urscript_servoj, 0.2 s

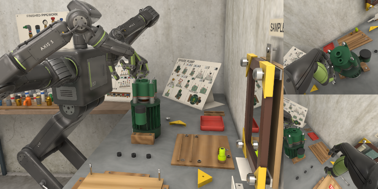R joints 122 84 -86 115 118 -74 6, 373 -283 345, 1 25 -97, 81 56 15, 43, tips 15 18 124, 24 75 125, 6 76 126, -10 40 66, -21 39 60. L joints 135 20 -93 138 97 -90 133, 290 42 260, 2 -7 -100, -96 -28 0, 5, tips 17 -30 107, 19 -55 107, 7 -45 66, -10 -42 59, -22 -40 53. Torso joints 325. Base. Camera 724 -1034 487, -36 90 -25, 93 36 -5
servoj([2.1270, 1.4728, -1.4995, 2.0091, 2.0631, -1.2915, 0.1062]) # right
rq_move(142) # right
set_thumb([0.015, 0.018, 0.124]) # right
set_index([0.024, 0.075, 0.125]) # right
set_middle([0.006, 0.076, 0.126]) # right
set_ring([-0.010, 0.040, 0.066]) # right
set_little([-0.021, 0.039, 0.060]) # right
servoj([2.3513, 0.3545, -1.6286, 2.4104, 1.7003, -1.5675, 2.3131]) # left
rq_move(242) # left
set_thumb([0.017, -0.030, 0.107]) # left
set_index([0.019, -0.055, 0.107]) # left
set_middle([0.007, -0.045, 0.066]) # left
set_ring([-0.010, -0.042, 0.059]) # left
set_little([-0.022, -0.040, 0.053]) # left
set_torso([0.325])
set_base([0.000, 0.000, 0.0000])

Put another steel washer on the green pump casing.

servoj([2.3516, 0.3539, -1.6284, 2.4095, 1.7010, -1.5683, 2.3128]) # left
rq_move(255) # left
set_thumb([0.018, -0.033, 0.105]) # left
set_index([0.020, -0.051, 0.106]) # left
set_middle([0.007, -0.045, 0.065]) # left
set_little([-0.021, -0.041, 0.054]) # left
set_base([0.000, 0.000, -0.0001])
